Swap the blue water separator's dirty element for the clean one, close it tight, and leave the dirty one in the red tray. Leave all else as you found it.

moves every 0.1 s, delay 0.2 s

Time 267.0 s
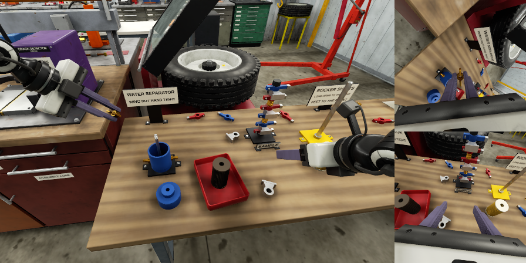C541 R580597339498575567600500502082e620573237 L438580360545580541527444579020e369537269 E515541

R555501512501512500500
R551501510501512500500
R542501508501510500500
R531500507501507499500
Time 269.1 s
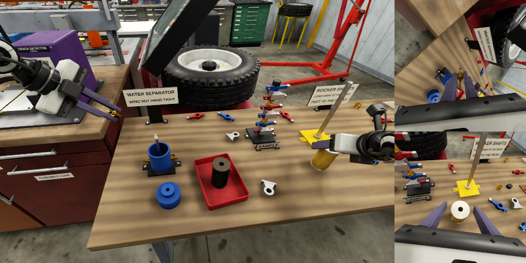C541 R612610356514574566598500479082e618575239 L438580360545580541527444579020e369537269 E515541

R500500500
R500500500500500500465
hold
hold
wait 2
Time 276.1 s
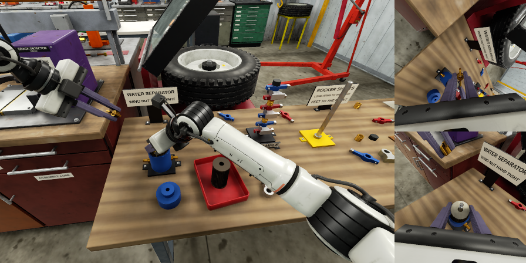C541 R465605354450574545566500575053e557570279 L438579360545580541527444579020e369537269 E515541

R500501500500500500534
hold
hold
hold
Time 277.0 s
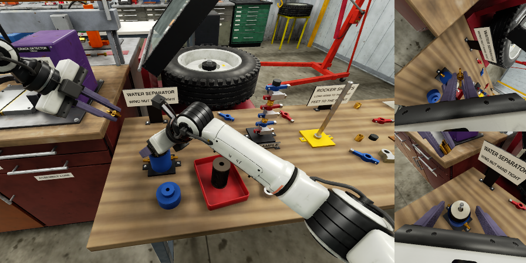C541 R465605353450574545566500575097e558571278 L438580360545580541527445579020e369537269 E515541

R512482490
R518474483
R522469476
R522475467500503500500
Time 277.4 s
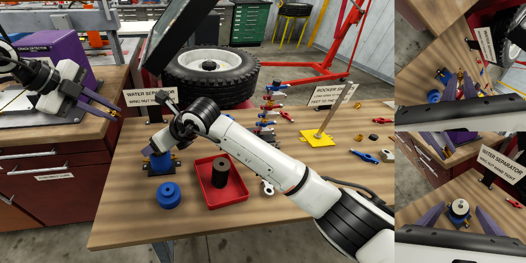C541 R470598349450574545567500575097e564571278 L438580360545580541527444579020e369537269 E515541

R519490457499508499500
R515503451498511499500
R512511450498511499500
R510522455498510499500
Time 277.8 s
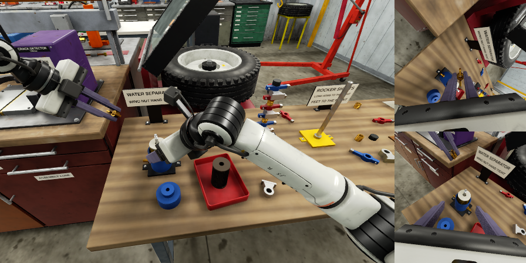C541 R480593328456574551575500566097e574574275 L438580360545580541527444579020e369537269 E515541

R508533463498508499500
R505538473499505500500
R503537485
R501528494
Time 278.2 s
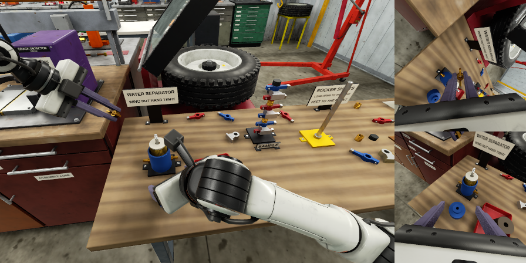C541 R483607314462575554582500558097e577583268 L438580360545580541527445579020e369537269 E515541

R500516498
R500506500
R500502500
hold
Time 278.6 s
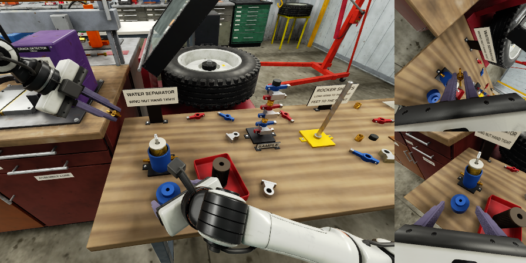C541 R483613313462575554582500558097e579587264 L438580360545580541527444579020e369537269 E515541

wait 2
R499501501
R498503502
R496509506
R493515511
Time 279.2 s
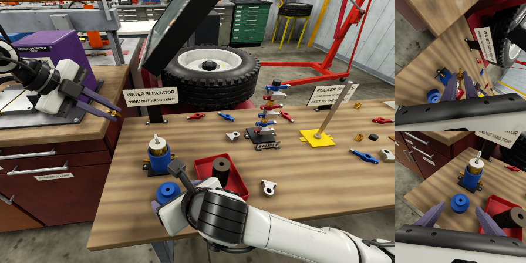C541 R483614314462575554582500558097e579587264 L438580360545580541527444579020e369537269 E515541

R489521514500500499500
R487524516
R490520514
R493515510
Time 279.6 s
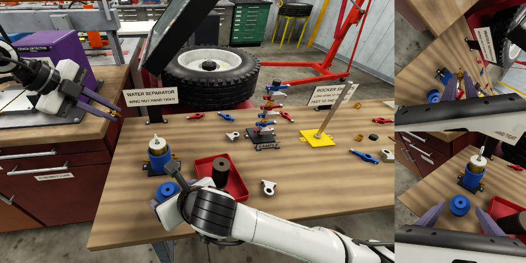C541 R479621319462576553582500558097e574589264 L438580360545580541527445579020e369537269 E515541

R496509507
R497504504
R499501501
hold
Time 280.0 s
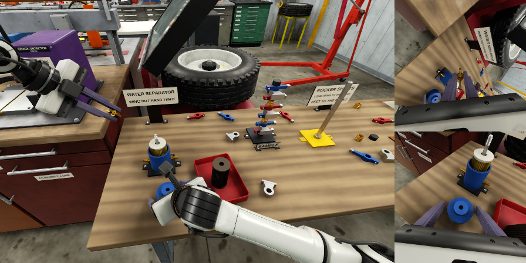C541 R476627323462576554582500558097e572589264 L438580360545580541527444579020e369537269 E515541

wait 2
R500500500500500500460
R500500500500500500460
R500500500500500500460
hold
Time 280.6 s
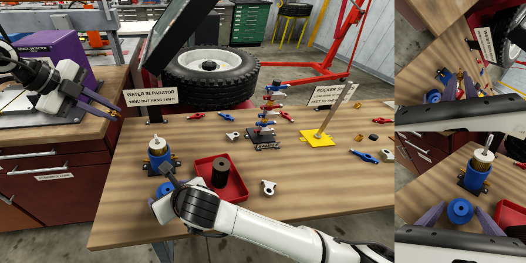C541 R476627323462576554582500558097e572589264 L438580360545580541527444579020e369537269 E515541

R500500500500500500460
R500500500500500500490
R500499500500500500490
R500496500500500500490
R500488500
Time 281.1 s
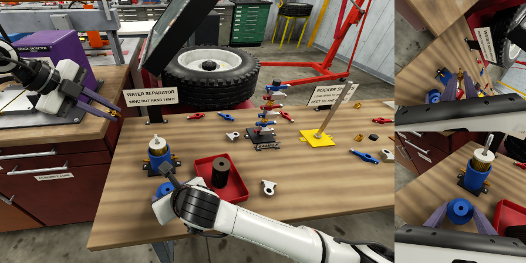C541 R476627323462576553582500558072e572589264 L438580360545580541527445579020e369537269 E515541

R500476500
R500463500
R500454500
R500449500
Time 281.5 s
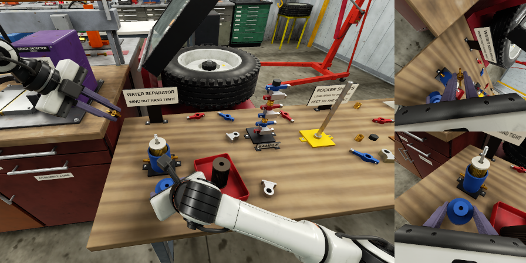C541 R476617323462576554582500558072e571586267 L438580360545580541527444579020e369537269 E515541

R499448500
R499448503
R497449508
R493458519500497500500
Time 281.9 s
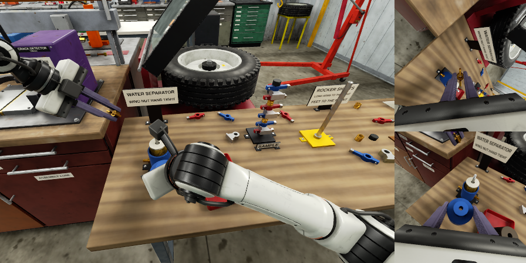C541 R476594323462576554581500558072e568576275 L438580360545580541527444579020e369537269 E515541

R488472534500493500500
R484484544500490501500
R483491547501489501500e483484507
R484501545501490501500
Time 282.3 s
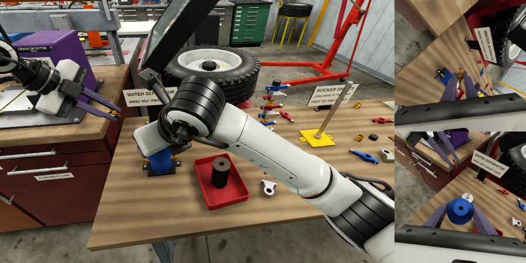C541 R470580339456576548574500567072e562565281 L438580360545580541527445579020e369537269 E515541

R486515540501492501500
R491526529502495501500
R497531513
R500527503501500500500
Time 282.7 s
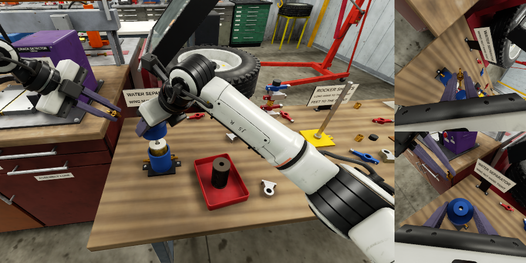C541 R465586353451576543567501575072e554561282 L438580360545580541527445579020e369537269 E515541

R501516500
R501507500
hold
hold
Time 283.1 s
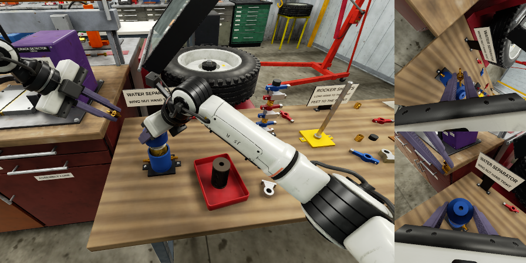C541 R465594354451575544567500575072e555565281 L438580360545580541527445579020e369537269 E515541

R500500499
hold
hold
R499501500
R499503500
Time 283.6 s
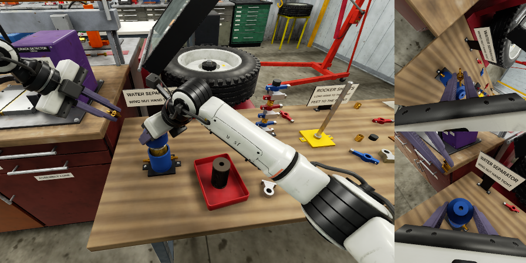C541 R465594354451575544567500574072e555565281 L438580360545580541527445579020e369537269 E515541

R499506499
R500508499
R501510499
R500512499
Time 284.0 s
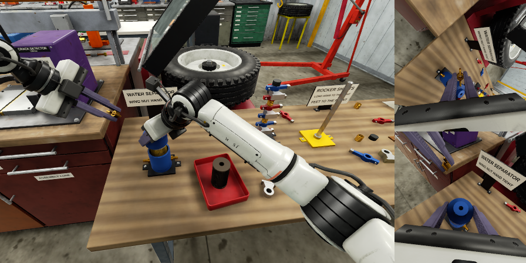C541 R464596354451575544567500574073e555567280 L438580360545580541527445579020e369537269 E515541

R499512500
R500512500
R500514499
R500511500
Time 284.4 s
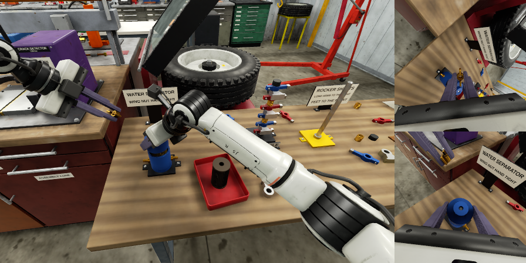C541 R464603354451575544567500575072e555569279 L438580360545580541527444579020e369537269 E515541

R500506500
R500503500
hold
hold
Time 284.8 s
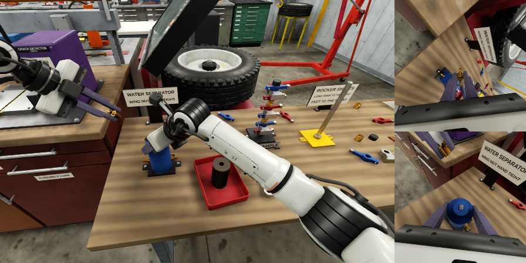C541 R464605354451575544567500574072e555570279 L438580360545580541527444579020e369537269 E515541

R500502500500500500525
hold
hold
hold
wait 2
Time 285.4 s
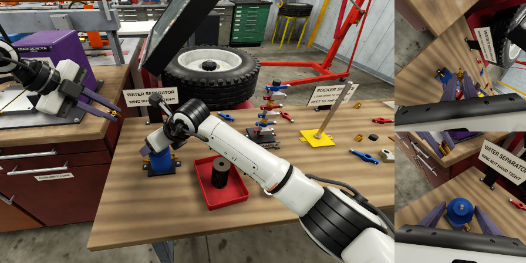C541 R464606354451576544567500574097e555571279 L438580360545580541527445579020e369537269 E515541

R500499500 L501500500
R501498499 L502500499499499501500
R505492495 L507501498496498503500
R511484491 L513501496493496505500
R517476486 L518502495490493507500
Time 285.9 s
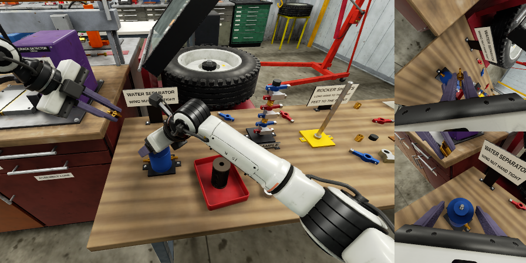C541 R465604353451575544567500574097e556571279 L440580360543581539527447581020e370537271 E515541

R522469481e522499500 L522502494488492509500
R527468479500499500500 L523502493488491511500
R532472477500498501500e516499500 L523502493488491511500e530494539
R536476476500497501500e535501492 L524502493487491510500
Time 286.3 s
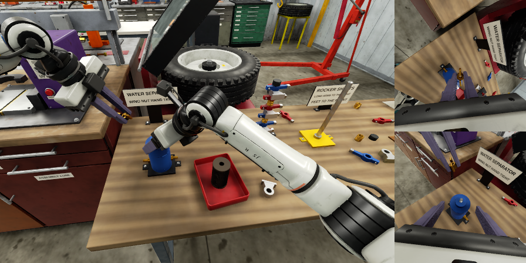C541 R475591345451575544566499575097e567570278 L449581357527592529522465591020e379538286 E515541

R539481476501496502500 L524502492487491510500
R541484476501495502500 L524502492487492510500
R540485476500495502500 L524503492487492510500
R540484476500496501500 L521509493490493508500
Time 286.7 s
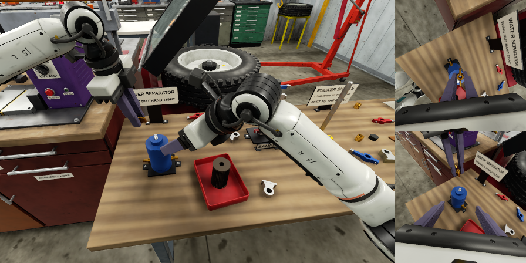C541 R492582335447573543562500578097e583571273 L459582354509599511513487598020e395535302 E515541

R540484476500496501500 L516519495494495505500
R540484476500495502500 L510522497497498502500
R540485477501495501500 L504517499
R536487479501496501500 L501511500
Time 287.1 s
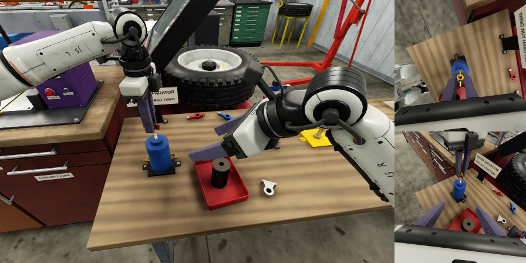C541 R512574323442571540557500582097e600571264 L467589352500600500506500600020e406536309 E515541

R529489482500497501500 L500506500
R520492488500497501500 L500503500
R511496494
R504499498
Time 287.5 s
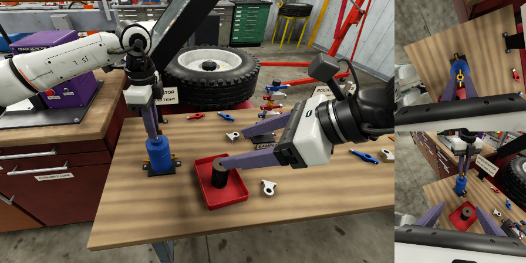C541 R523570317439569539553500585097e610570255 L467591352500600501506499600020e406537309 E515541

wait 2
L501501500
L501499500
L502499500
R500499500 L502500500
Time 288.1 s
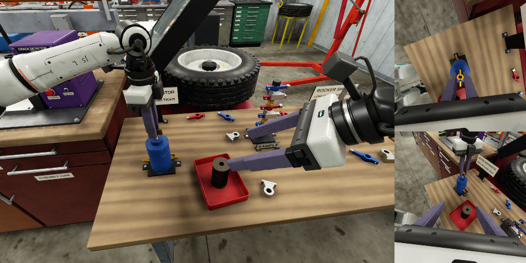C541 R524569316439569538553500585097e611570254 L467591351500600501506499600020e406537309 E515541

L501502500
L501505500
L500507500
L500506500499502500500
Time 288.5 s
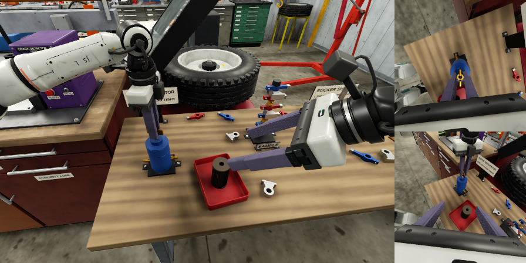C541 R524569316439569538553500585097e611570255 L468592351500600501506499600020e406537309 E515541

L500503500499512500500
L500502501500525500500
L500502501500538500500
L500502501500548500500
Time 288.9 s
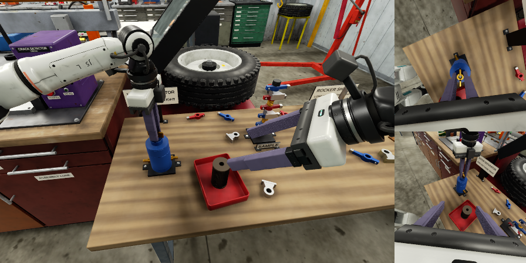C541 R524569316439569538553500585097e611570255 L468594351500600500519500598020e407538309 E515541

L500502500500552500500
L500502500500551500500
L500502500500543500500
L500502500500533500500
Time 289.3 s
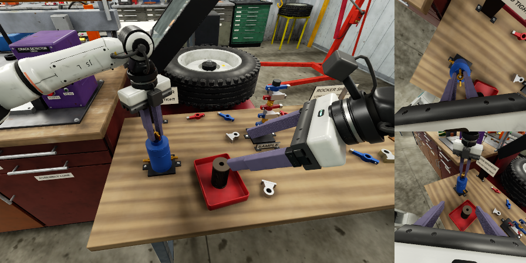C541 R524569316439569538553500585097e611570255 L468594351500600500579500561020e407538309 E515541

L500502500500518500500e499497500
L500502500500506500500
hold
hold
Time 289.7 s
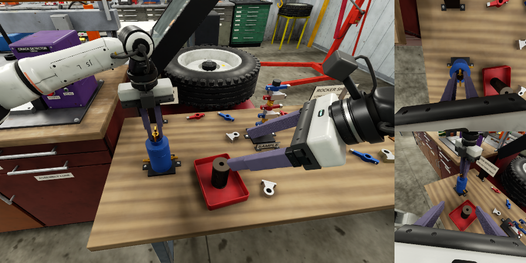C541 R524569316439569538553500585097e611570255 L468594351500600500597500526020e407537309 E515541

L500499500500500500540
L500497500500500500540
L500496500500500500540
L500496500500500500540
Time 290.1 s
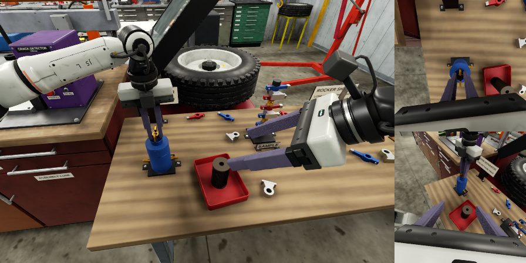C541 R524569316439569538553500585097e611570254 L468594351500600500597500525020e407537309 E515541

L500496500500500500540
L500499500500500500528
L500501500
hold
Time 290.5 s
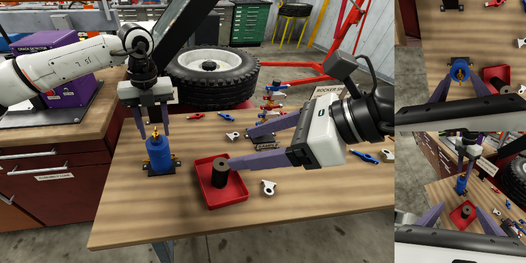C541 R524569316439569538553500585097e611570255 L468593352500600500597500525060e407537309 E515541

hold
hold
hold
hold
hold
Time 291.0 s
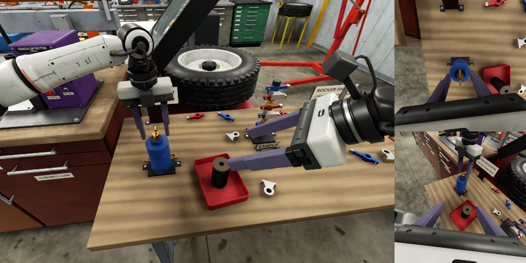C541 R524569316439569538553500585097e611570255 L468593351500600500597500525065e407537309 E515541

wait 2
L492500482500498500500
L483500466500497500500
L474500473500497500500
L469500490500497500500
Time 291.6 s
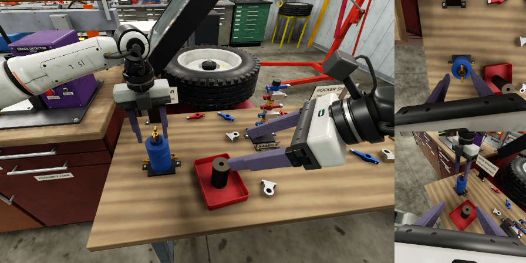C541 R524569316439569538553500585097e611570255 L464593344500600500596500527065e400537306 E515541

L471501511499497500500
L478501528499496500500
L494501534499496501500
L511501532500496501500
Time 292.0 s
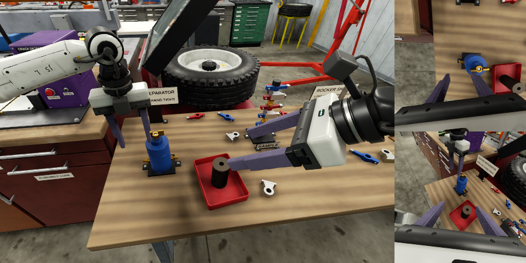C541 R524569316439569538553500585097e611570255 L453593347501600500595499532065e394538302 E515541

L526500516501497500500
L532500498501497500500
L528500479501496500500
L518500466501497500500
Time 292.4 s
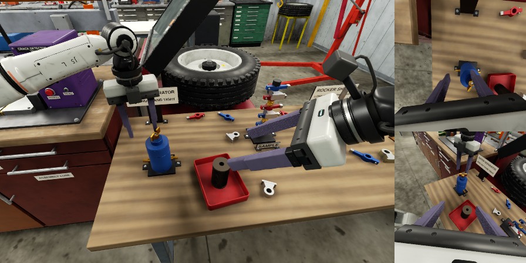C541 R524569316439570538553500585097e611570255 L461593354500600499593500537064e404538308 E515541

L500500464500497499500
L483500472500496499500
L471500490499497500500
L468500509499497500500e484496489
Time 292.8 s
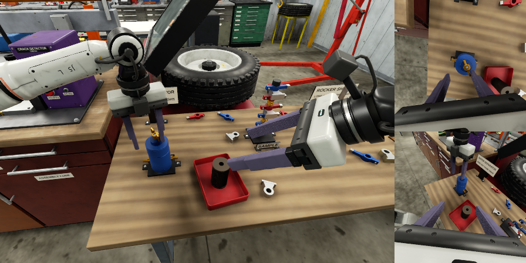C541 R524569316439569538553500585097e611570255 L461593340500600501591499542065e397538304 E515541

L477501526499496500500
L490501535500496500500
L508501531500497501500
L525500518500497500500
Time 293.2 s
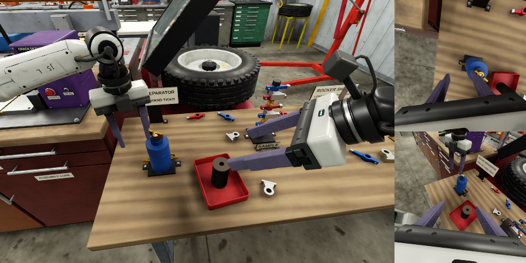C541 R524569316439569538553500585097e611570255 L453593350501600500588500547064e395538303 E515541

L532500499501497500500
L531500481501496500500
L519500468501496500500
L503500463500497500500
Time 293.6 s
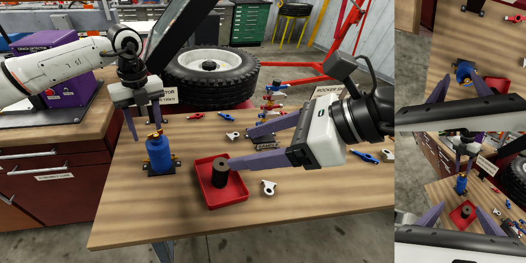C541 R524569316439570538553500585097e611570254 L465593350500600500586500551065e404538308 E515541

L484500473500497500500
L472501487499497499500
L469501507499497499500
L473500525499497500500
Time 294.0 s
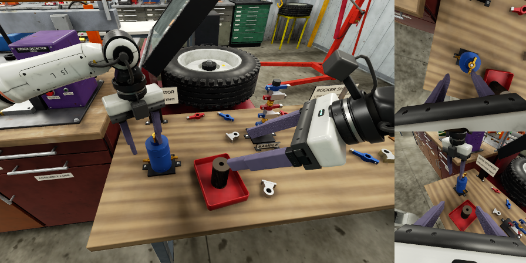C541 R524569316439569538553500585097e611570255 L460594339500600501583499555065e395538302 E515541

L488500533499496501500
L506500532500496501500
L524500519501497500500
L533500504502497500500e522496514
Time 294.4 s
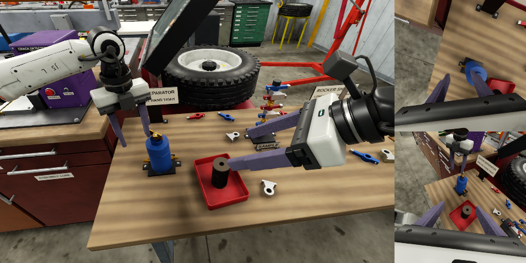C541 R524569316439569538553500585097e611570255 L456594352500600499580501560064e398538304 E515541

L531500484501496500500
L523500469501496500500
L505500465500497500500
L487500471500497500500
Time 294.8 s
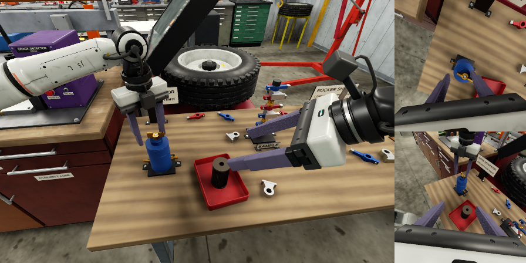C541 R524569316439569538553500585097e611570255 L468594344500600501577500564065e403538307 E515541

L473501487499497499500
L466501504499497500500
L472501522499496500500
L484501533499496500500
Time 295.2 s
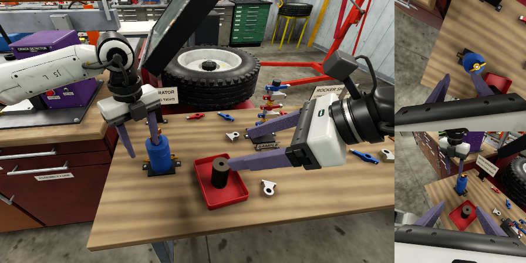C541 R524569316439569538553500585097e611570255 L456594341500600501574499568065e394538301 E515541

L504500531500497500500
L522500521501497501500
L533500504501496501500
L535500486501496500500
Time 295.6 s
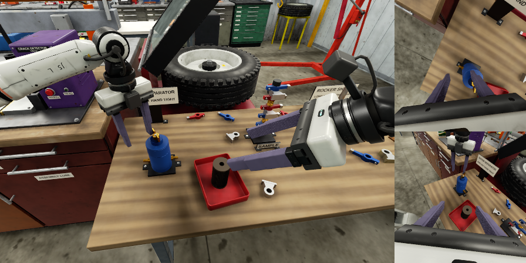C541 R524569316439570538553500585097e611570255 L458594351500600499571500571064e400538306 E515541

L524500472501497500500
L511500470500498500500
L501501500
L496503532499499499500
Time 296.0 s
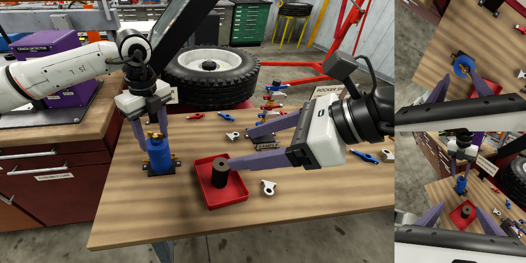C541 R524569316439569538553500585097e611570255 L469594342499600501567500575065e403539308 E515541

L497503529
L499501510
hold
hold
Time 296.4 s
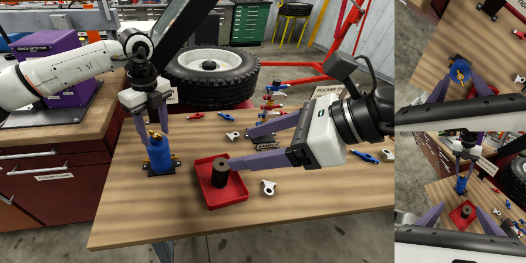C541 R524569316439569538553500585097e611570255 L468595351500600500566500575065e406539309 E515541

L500500501501500500460
L500499500501500500460
L500499500500500500460
L500499500500500501460
